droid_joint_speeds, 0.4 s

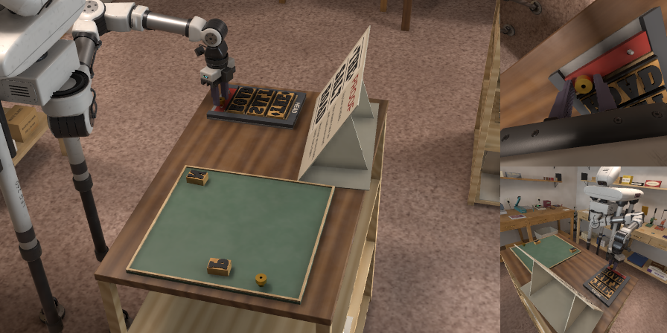R joints -109 109 92 109 73 82 -158, 518 382 47, 0 1 -100, 34 94 1, 31. Torso joints 611. Base. Camera 1181 -1363 1226, -25 75 -61, 96 28 -5

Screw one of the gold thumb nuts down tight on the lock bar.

[0.00, 0.00, 0.00, 0.00, 0.00, -0.01, -0.02, 0.84, 0.000, 0.000, 0.000, 0.000]
